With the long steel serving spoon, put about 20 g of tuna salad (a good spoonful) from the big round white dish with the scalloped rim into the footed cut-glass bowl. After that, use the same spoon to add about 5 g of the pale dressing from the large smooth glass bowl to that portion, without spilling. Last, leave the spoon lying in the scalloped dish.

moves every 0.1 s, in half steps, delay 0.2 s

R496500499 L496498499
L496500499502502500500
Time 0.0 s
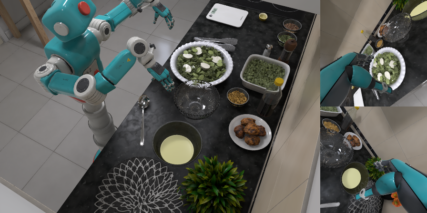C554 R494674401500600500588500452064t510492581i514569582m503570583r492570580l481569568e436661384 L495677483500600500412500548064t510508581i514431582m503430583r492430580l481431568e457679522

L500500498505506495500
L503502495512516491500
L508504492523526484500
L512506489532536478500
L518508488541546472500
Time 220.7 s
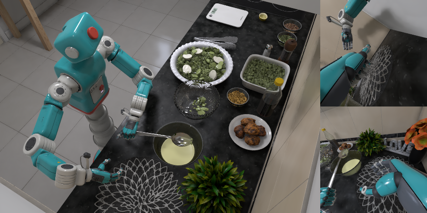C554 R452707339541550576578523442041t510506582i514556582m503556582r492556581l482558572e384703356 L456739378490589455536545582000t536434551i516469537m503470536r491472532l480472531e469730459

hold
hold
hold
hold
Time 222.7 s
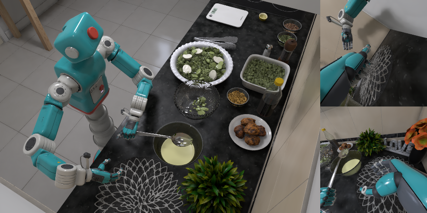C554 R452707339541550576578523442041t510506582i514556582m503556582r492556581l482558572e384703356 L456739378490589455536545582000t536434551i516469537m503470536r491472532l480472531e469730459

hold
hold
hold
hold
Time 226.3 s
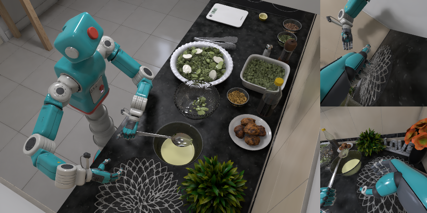C554 R452707339541550576578523442041t510506582i514556582m503556582r492556581l482558572e384703356 L456739378490589455536545582000t536434551i516469537m503470536r491472532l480472531e469730459

hold
hold
hold
hold
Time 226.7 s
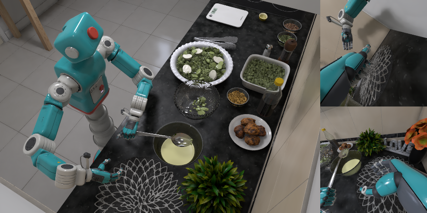C554 R452707339541550576578523442041t510506582i514556582m503556582r492556581l482558572e384703356 L456739378490589455536545582000t536434551i516469537m503470536r491472532l480472531e469730459

hold
hold
hold
hold
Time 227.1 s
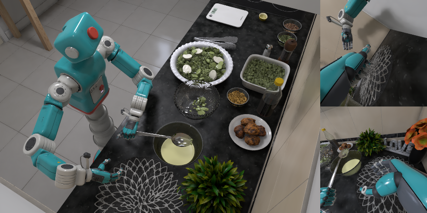C554 R452707339541550576578523442041t510506582i514556582m503556582r492556581l482558572e384703356 L456739378490589455536545582000t536434551i516469537m503470536r491472532l480472531e469730459

hold
hold
hold
hold
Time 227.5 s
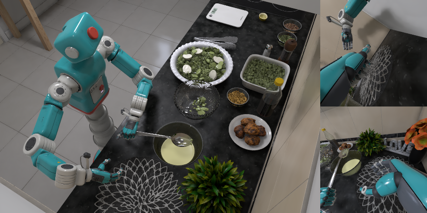C554 R452707339541550576578523442041t510506582i514556582m503556582r492556581l482558572e384703356 L456739378490589455536545582000t536434551i516469537m503470536r491472532l480472531e469730459

hold
hold
hold
hold
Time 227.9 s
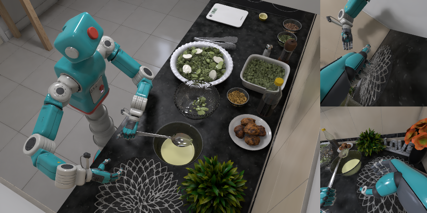C554 R452707339541550576578523442041t510506582i514556582m503556582r492556581l482558572e384703356 L456739378490589455536545582000t536434551i516469537m503470536r491472532l480472531e469730459

hold
hold
hold
hold
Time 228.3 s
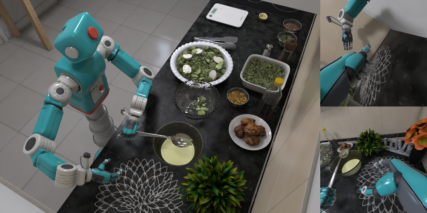C554 R452707339541550576578523442041t510506582i514556582m503556582r492556581l482558572e384703356 L456739378490589455536545582000t536434551i516469537m503470536r491472532l480472531e469730459

hold
hold
hold
hold
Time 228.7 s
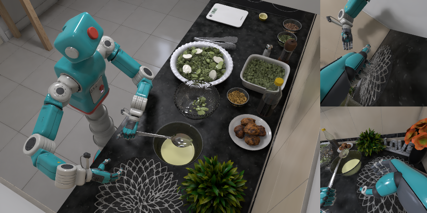C554 R452707339541550576578523442041t510506582i514556582m503556582r492556581l482558572e384703356 L456739378490589455536545582000t536434551i516469537m503470536r491472532l480472531e469730459

hold
hold
hold
hold
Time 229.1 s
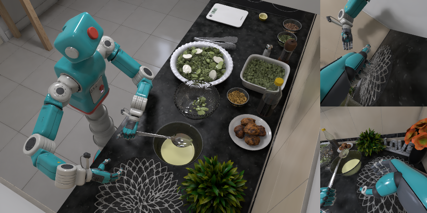C554 R452707339541550576578523442041t510506582i514556582m503556582r492556581l482558572e384703356 L456739378490589455536545582000t536434551i516469537m503470536r491472532l480472531e469730459

hold
hold
hold
hold
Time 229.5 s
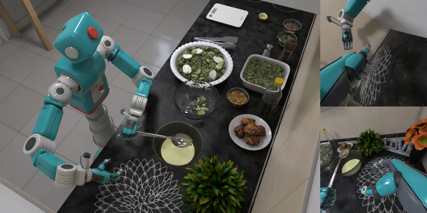C554 R452707339541550576578523442041t510506582i514556582m503556582r492556581l482558572e384703356 L456739378490589455536545582000t536434551i516469537m503470536r491472532l480472531e469730459

hold
hold
hold
hold
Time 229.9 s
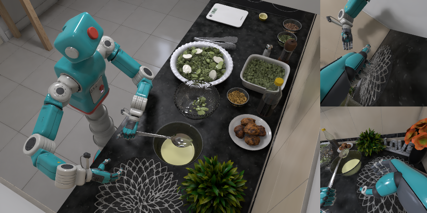C554 R452707339541550576578523442041t510506582i514556582m503556582r492556581l482558572e384703356 L456739378490589455536545582000t536434551i516469537m503470536r491472532l480472531e469730459

Lt501501500
hold
hold
L498492502499498504500
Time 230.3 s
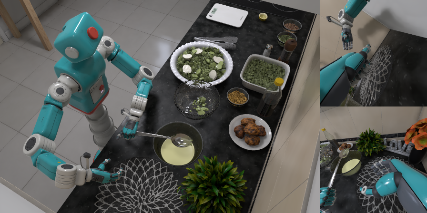C554 R452707339541550576578523442041t510506582i514556582m503556582r492556581l482558572e384703356 L456739378490589455536545582000t536434551i516469537m503470536r491472532l480472531e469730459

L496484501499498513500
L494474501499498523500
L496464501496496530500t499499500
L498460498495494534500
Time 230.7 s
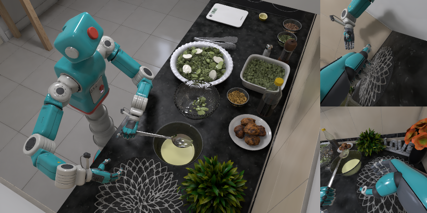C554 R452707339541550576578523442041t510506582i514556582m503556582r492556581l482558572e384703356 L455737378485588455532547582000t537435551i516469537m503470536r491472532l480472531e469730458

L502460498496494536500
L508466498496496536500
L512474497493494534500
L514486497493494532500
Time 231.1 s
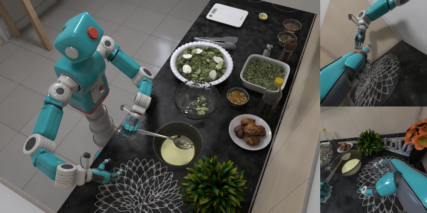C554 R452707339541550576578523442041t510506582i514556582m503556582r492556581l482558572e384703356 L455729377465581452516555582000t536434552i516469537m503470536r491472532l480472531e468730457

L514496497493494530500
L512504499491494523500
L508512500493494514500
L504514501495494507500
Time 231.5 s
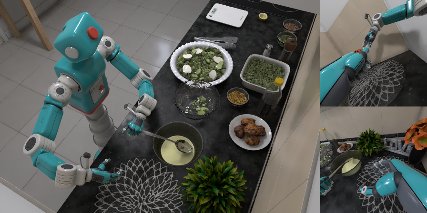C554 R452707339541550576578523442041t510506582i514556582m503556582r492556581l482558572e384703356 L458727375449568447499561579000t536434552i516469537m503470536r491472532l480472531e467732457

L500510502497496503500
L498504502
hold
L499500504500502498500
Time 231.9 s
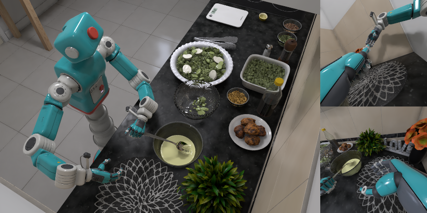C554 R452707339541550576578523442041t510506582i514556582m503556582r492556581l482558572e384703356 L459729375448563443493563577000t536434552i516469537m503470536r491472532l480472531e464735457

L497504505501502496500
L495514507506504490500
L492524510511508485500
L494524510511508485500
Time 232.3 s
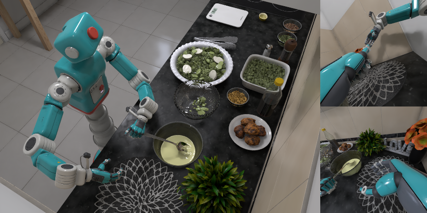C554 R452707339541550576578523442041t510506582i514556582m503556582r492556581l482558572e384703356 L459730375448565444495563577000t536434552i516469537m503470536r491472532l480472531e464735457

L495518507509506488500
L497508505505504493500
L497502505r500498498
Li500498499m500498499
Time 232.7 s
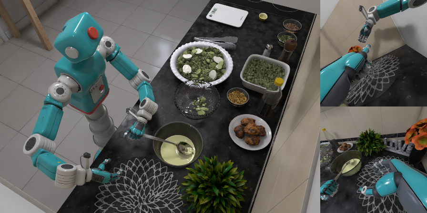C554 R452707339541550576578523442041t510506582i514556582m503556582r492556581l482558572e384703356 L458735376452573451504557582000t536434552i516469537m503470536r491472532l480472531e465734457

Li500499499m500499499r500499498l500499499
hold
hold
hold
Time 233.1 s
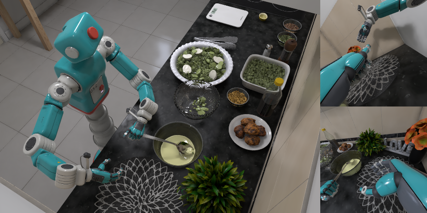C554 R452707339541550576578523442041t510506582i514556582m503556582r492556581l482558572e384703356 L458735376452573452505557582000t536434552i516469537m503470536r491472532l480472531e465734457

hold
hold
hold
hold
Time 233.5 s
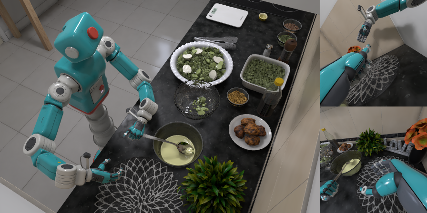C554 R452707339541550576578523442041t510506582i514556582m503556582r492556581l482558572e384703356 L458735376452573452505557582000t536434552i516469537m503470535r491472531l480472531e465734457

hold
hold
hold
hold
